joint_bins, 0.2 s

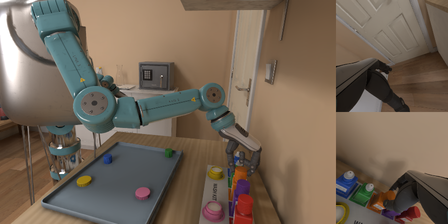R joints 19 40 2 83 13 -72 45, 487 -550 115, 0 0 -100, 66 -75 0, 13, tips 15 27 124, 16 66 125, 7 44 66. L joints -25 52 -4 117 21 -44 35, 335 368 43, 0 0 -100, -100 0 0, 96, tips 15 12 123, 21 -106 124, 4 -106 125. Torso joints 382. Base. Camera 111 -915 419, 37 89 -28, 93 -38 2

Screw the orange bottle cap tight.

151 108 125 111 83 90 184 0 128 128 128 128 128 128 128 128 127 128 128 128 128 128 128 128 255 128 128 128 128 128 128 128 128 128 128 128 128 128
